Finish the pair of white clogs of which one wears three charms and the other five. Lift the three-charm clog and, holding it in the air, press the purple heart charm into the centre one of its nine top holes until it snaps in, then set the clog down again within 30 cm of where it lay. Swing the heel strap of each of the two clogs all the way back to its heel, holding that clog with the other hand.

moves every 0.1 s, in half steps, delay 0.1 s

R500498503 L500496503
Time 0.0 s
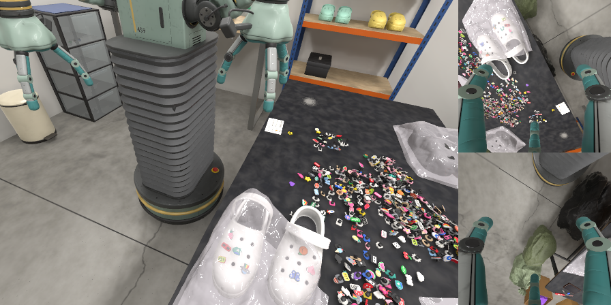C540 R397564378500600500593500464142t500418647i571541647m429541647e350505431 L518548363500600500407500536142t500582647i571459647m429459647e552484425

hold
L505496503498498501500
L514494502497496500500
L527490499496494501500
L542488498493490501500
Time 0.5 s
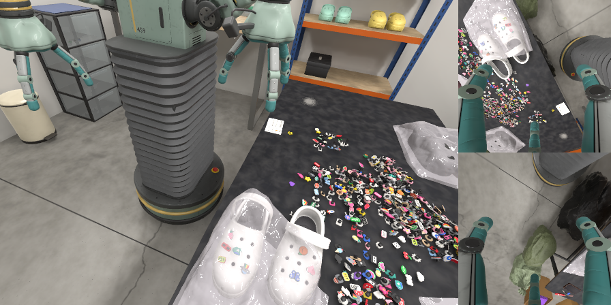C540 R397564378500600500593500464142t500418647i571541647m429541647e350505431 L520547363500600499406500535142t500582647i571459647m429459647e554484426

L553488496491488502500
L566488496490484503500e527514527
L576490496488482504500e529518530
L584492497488480504500
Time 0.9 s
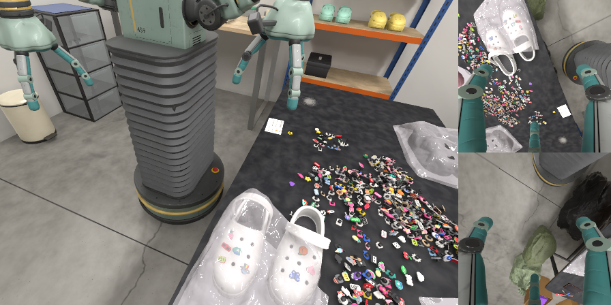C540 R397564378500600500593500464142t500418647i571541647m429541647e350505431 L528546362498600494404500528142t500582647i571459647m429459647e557486429

L591496499489478506500
L595502501489478506500
L598512504489478506500
L596520506491478507500
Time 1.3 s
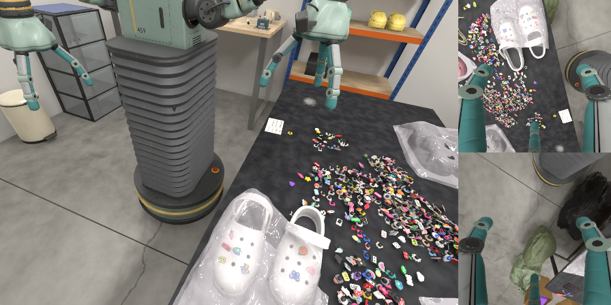C540 R397564378500600500593500464142t500418647i571541647m429541647e350506431 L543546361496599488401498516142t500582647i571459647m429459647e563491436

L593530505491478507500
L587538503492478509500
L578546502493480508500e528568513
L567552498495484509500e524574501
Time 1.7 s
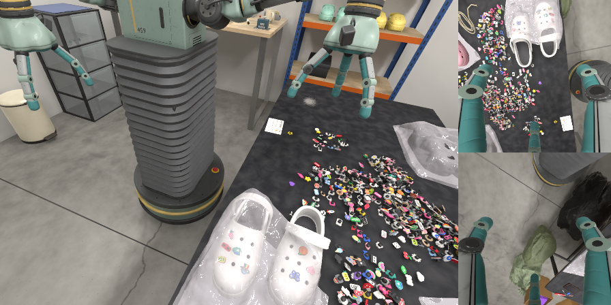C540 R397564378500600500593500464142t500418647i571541647m429541647e350506431 L559551361492598482400493504142t500582647i571459647m429459647e570501442

L556556494496486508500e519578495
L545558490496488508500e513572487
L534558486498490507500e508572484
L524554481e502568473
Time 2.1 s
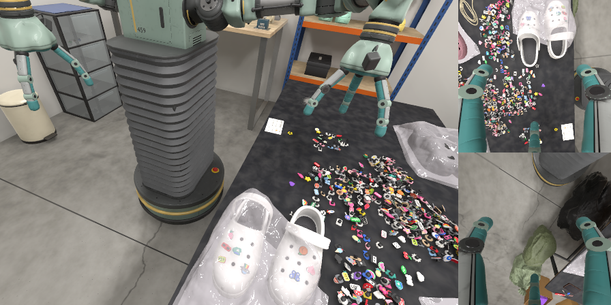C540 R397564378500600500593500464142t500418647i571541647m429541647e350506431 L568561360489597478401488496142t500582647i571459647m429459647e574512443

R498496504 L513550477500496503500e497564467
L505546473e493556465
L498540471498498501500e491550463
L494532469
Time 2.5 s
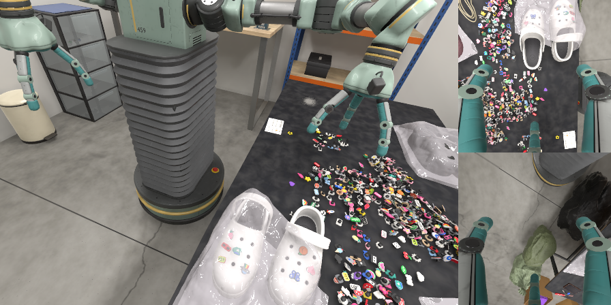C540 R397564378500600500593500464142t500418647i571541647m429541647e350506431 L571570355487597478401485494142t500582647i571459647m429459647e574522439

L491524469
L489518470499502498500
L489512473
L490508477498502497500
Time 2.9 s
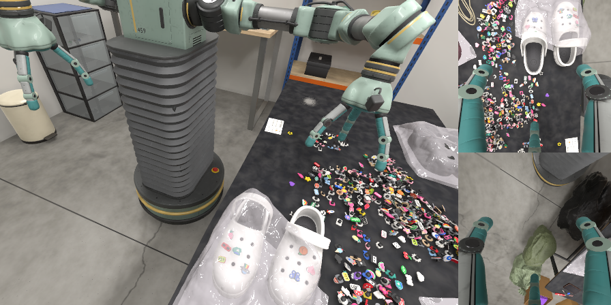C540 R397564378500600500593500464142t500418647i571541647m429541647e350505431 L569575349487597478401485494142t500582647i571459647m429459647e571528432

L492502481498502497500
L492500486e488508479
L494498492e491506482
Re506500498 L496498495e493500488
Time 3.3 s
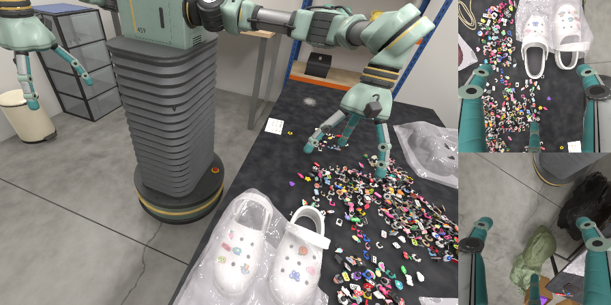C540 R397564378500600500593500464142t500418647i571541647m429541647e350505431 L568575346488597477401486495142t500582647i571459647m429459647e570530430

L497498500
hold
hold
hold
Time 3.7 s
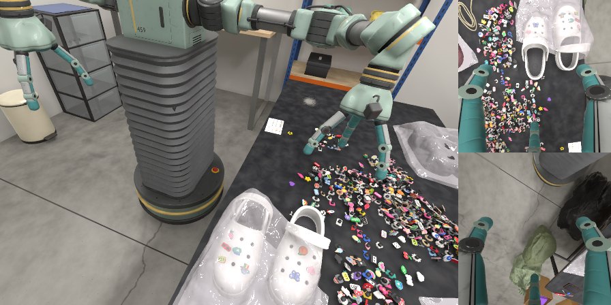C540 R397564378500600500593500464142t500418647i571541647m429541647e350505431 L568576346488597477401487495142t500582647i571459647m429459647e570529429

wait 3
L498496504
L498494507
hold
hold
L498494504
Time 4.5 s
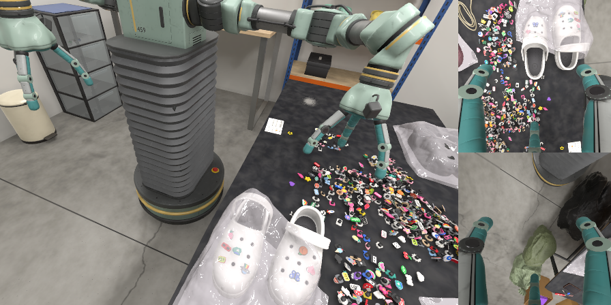C540 R397564378500600500593500464142t500418647i571541647m429541647e350505431 L568575346488597477401487495142t500582647i571459647m429459647e570529430

hold
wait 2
R498502504e505510496 L498500501e495508491
R498512504e505520496 L500510503e495520491
R498528504e505534496 L500526503e495534491
